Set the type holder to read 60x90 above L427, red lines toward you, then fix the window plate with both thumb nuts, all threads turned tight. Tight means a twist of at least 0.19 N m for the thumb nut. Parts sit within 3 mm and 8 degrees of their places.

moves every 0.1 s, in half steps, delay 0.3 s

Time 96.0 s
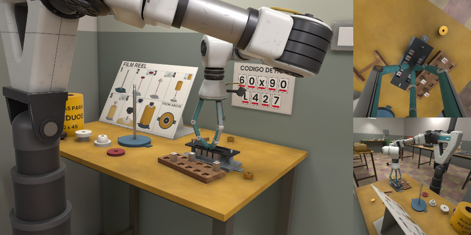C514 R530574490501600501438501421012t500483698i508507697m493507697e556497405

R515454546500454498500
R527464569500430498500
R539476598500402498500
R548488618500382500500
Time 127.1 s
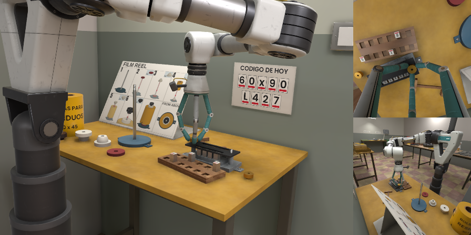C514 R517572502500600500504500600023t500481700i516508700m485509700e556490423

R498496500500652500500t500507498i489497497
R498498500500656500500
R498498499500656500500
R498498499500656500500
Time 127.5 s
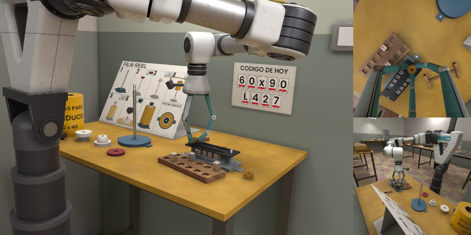C514 R517572502500600500561500579021t500483699i515507699m486509699e556491423

R498498499500656500500
R498498499500656500500
R496498499500658500500
R496498499500658500500
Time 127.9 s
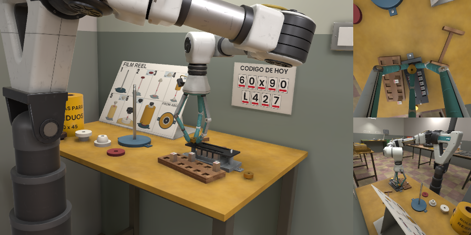C514 R517572502500600500600501504021t500483699i515508699m485509699e555494422

R496498499500656500500e496516493
R496498501500656500500
R496498501500656500500
R496498501500656500500
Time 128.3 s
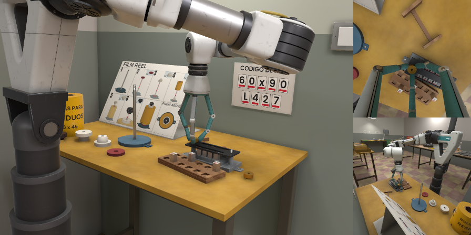C514 R518572502499600500567501426021t500483699i515508699m485509699e554498421

R496498501500656500500
R496498501500656500500t500508498i487495496m510492496
R496498501498656500500t500507498i488496496m509492496
R496498501498656500500t500508498i487496496m510492496
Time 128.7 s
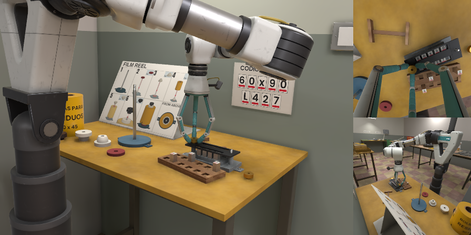C514 R518573502499600501486501401021t500483699i515508699m486509699e553501421

R496498501500658500500t500509498i485495495m511491496
R496498501500658498500t500509497m512491495
R496498501500656498500
R498498500500656500500
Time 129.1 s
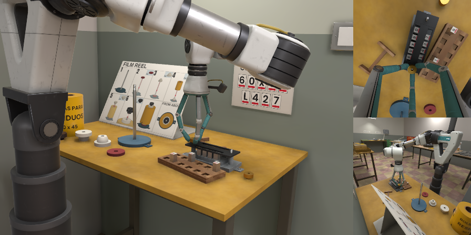C514 R518573502500600500415500448021t500483699i515508699m486509699e552505420

R499498502500654500500e489524497
R498498500500642500500
R499498502500620500500t500508498i487496496m510492496
R498498500500582500500t500509498i485496495m511491496
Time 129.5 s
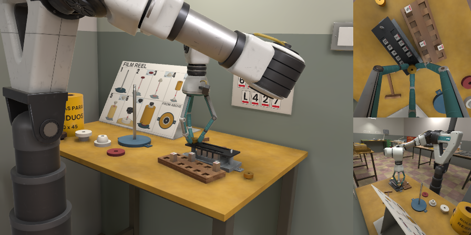C514 R517573502500600500405500532021t500483699i515508699m486509699e550510420

Rt500508498i487496496m510492496
Rt500509497i486496495m511492496
Rt500510497i485495495m512491495
Rt500506498i489497496m508494497
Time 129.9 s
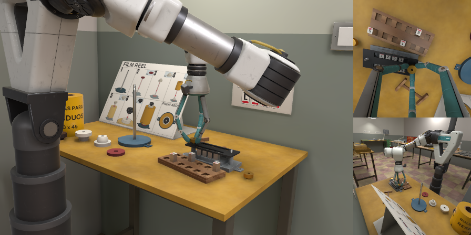C514 R517573502500600500449500586021t500483699i515508699m486509699e548514420

Rt500507498i488497496m509493496
R498498500500484498500t500504499i494498498m505496498
R498496500500454498500t500501500i500499500m501500500
R498496500500418500500t500499500i501500500m499500500
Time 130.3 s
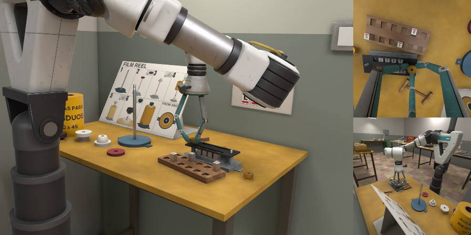C514 R517573502500600500455500589021t500483699i515508699m485509699e548514420

R498498500500388500500t500499500i501500500m499501500
R498498500500368500500t500498500i502501500m498501500
R498498500500360500500t500498500m498502500
R498498500500356500500i502501500
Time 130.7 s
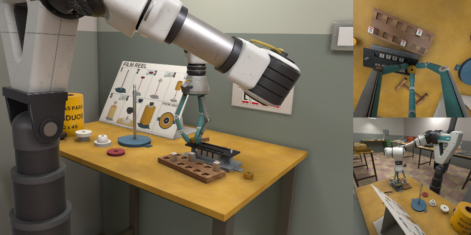C514 R517573502501600500438500578024t500482699i516509699m484509699e548513420

R498498499500354500500
R498498499500354500500t500499500i501501500m499500500
R496498499500354500500i501501500m499500500
R496498499500354500500t500499500
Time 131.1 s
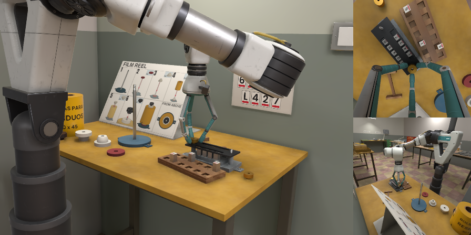C514 R518573502500600500401500514029t500479699i518510699m482511699e551509420

R498498500500354500500t500499500m499501500
R498498500500354500500
R498496500500354500500
R498496500500354500500
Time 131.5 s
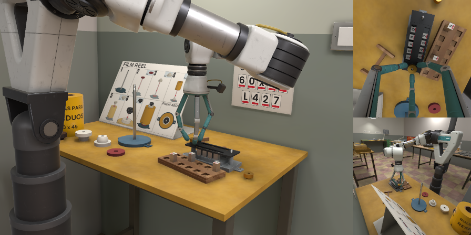C514 R517573502500600500422500437031t500478699i519511699m481511699e552505421

R498498499500354500500
R496498499500352500500
R498498500500352500500
R498498500500354500500
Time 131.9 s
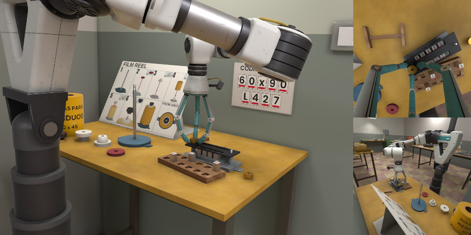C514 R518572502500600500493500400033t500477699i519511699m480512699e553501421

R498498500500354500500
R496498501500354502500
R496498499500354500500
R498496500500362500500e506476500
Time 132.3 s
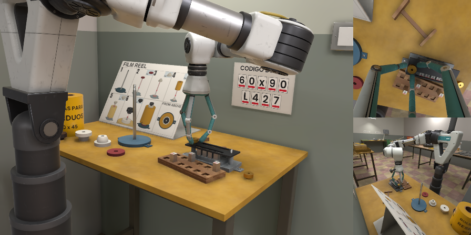C514 R518573502500600500569500427033t500477699i519511699m480512699e554498422

R498498499500376500500
R498498500500406500500
R498498499500442500500
hold
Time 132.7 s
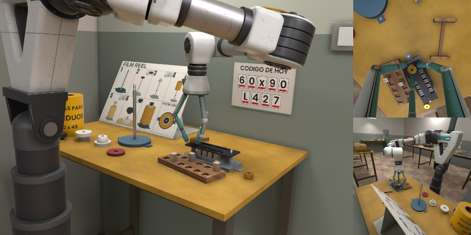C514 R517573502500600500600500500033t500477699i519511699m480512699e555495422

hold
hold
hold
Rt500503500i498499500m502499500
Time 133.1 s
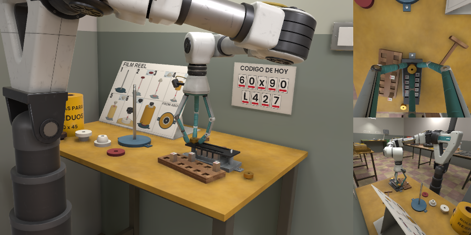C514 R518573502500600500591500540033t500477699i519511699m480512699e555493423

R496496501500502500500t500505500i496498500m504498500
R496496501500508500500t500505500i496498500
R496496501500516500500t500505500i496498500m503498500
R498498500500536500500t500501500i496497500m503498500
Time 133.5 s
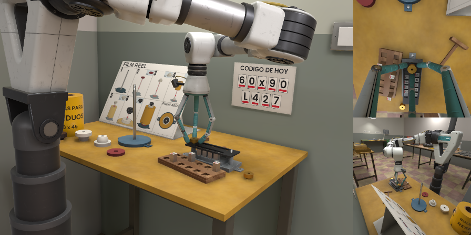C514 R518573502500600500591500541030t500479699i518511699m481511699e555493423

R498498500500560500500t500501500i499499500m500499500
R498498500500594500500t500505498i494497498m505496498
R498498499500622500500t500511497i489495496m510493496
R498498500500640500500t500511497i488494496m511492496
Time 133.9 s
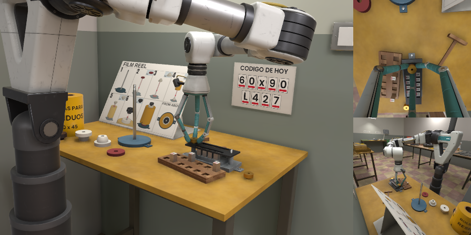C514 R517572502500600500595500530024t500482700i515508700m484510700e555493423

R498498500500648498500t500509497i491496497m508493497
R498498500500652498500i491495497m508492497
R498498500500652498500
R498498500500652500500m509492496
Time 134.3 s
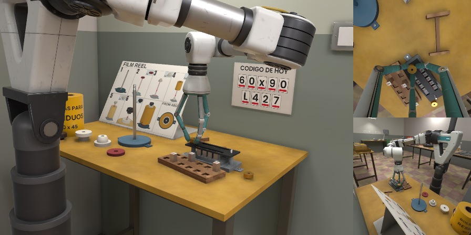C514 R517572502499600500593501464021t500483699i514508699m485510699e555495422

R496498499500652500500
R496498499500654500500e496516493
R496498501500654500500
R496498501500652500500
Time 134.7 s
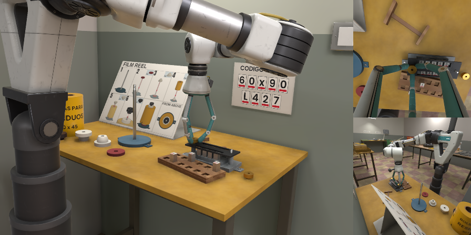C514 R518573502499600500535500406021t500484699i514509699m484510699e554499422

R496498501500650500500i490494496m509491496
R496498501500638500500
R498498500500618498500t500510497i488494495m510490496
R498498500500578498500t500511497i486493495m511489496
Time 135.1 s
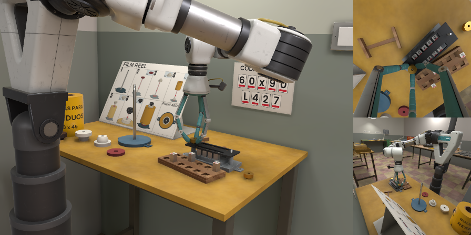C514 R518573502499600500451500413021t500484699i515509700m485510699e553502421

R498498500500542500500
hold
R498498500500506500500m511489495
hold
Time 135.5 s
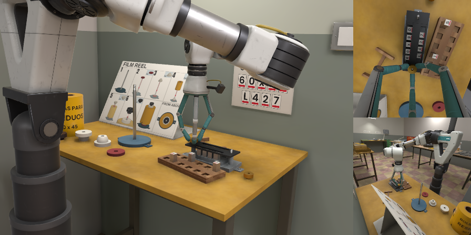C514 R518573502500600500410500456021t500484699i515509699m485510699e552505421

hold
hold
R496498501500516500500t500518493i477487490m521484490
R496498501500532500500t500528489i465480483m533477483
R496498501500548500500t500529488i464480481m534477482
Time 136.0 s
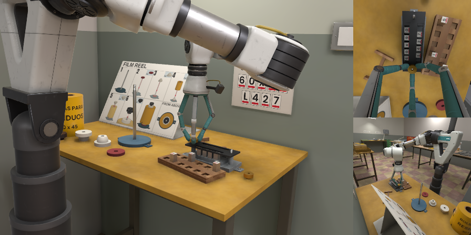C514 R518573502500600500408500460021t500484699i514509699m485509699e552506421

R494496501500558500500i463479480m534480482
R494496501500562500500m535483483
R494496501500564500500m535484483
R495496503500562500500
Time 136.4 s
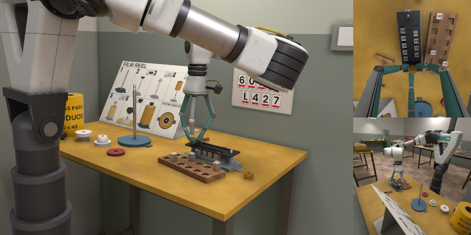C514 R518573502500600500404500473019t500485698i514509699m485505698e552506421

R495496503500560500500
R495496503500558500500
R495496503500556500500i463479481m535485483
R495496503500556500500
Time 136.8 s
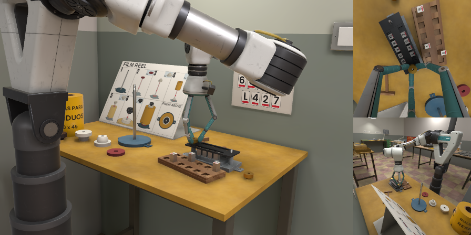C514 R518573502500600500400500508019t500485698i515509699m486505698e551508421

R494496501500554500500
R494496501500552500500i460482481m532482484
R494496500500550500500i459484481m530481484
R494496500500548500500
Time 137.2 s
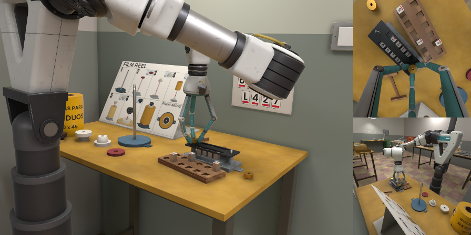C514 R518573503500600500408500539019t500485698i517506699m488508698e550510421

R494496501500546500500i458485480
R494496501500544500500
R494496501501542498500
R494496501501540498500
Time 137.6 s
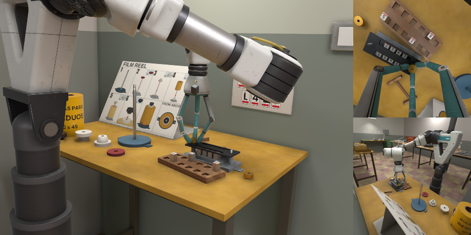C514 R518573503500600500423500564019t500485698i517506699m489508698e549512421

R494496501502538500500
R494496501500526500500i457486480m530480484
hold
R493496504500506500500t501527489i456488480m529479484
